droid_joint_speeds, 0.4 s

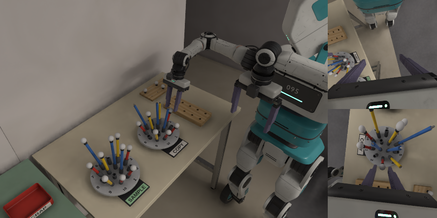R joints 118 102 -113 121 -95 84 12, 357 -455 133, 23 4 -97, 15 -99 0, 42. L joints 128 7 -93 84 -52 96 -102, 372 -29 356, 0 0 -100, 0 100 0, 128. Torso joints 395. Base. Camera 1049 285 988, -50 -57 -65, -75 66 0

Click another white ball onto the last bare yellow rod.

[0.16, 0.32, 0.19, -0.16, 0.09, 0.43, -0.84, 0.67, 0.00, -0.01, 0.00, -0.01, 0.00, 0.01, -0.01, 0.00, -0.004, 0.000, 0.000, 0.000]
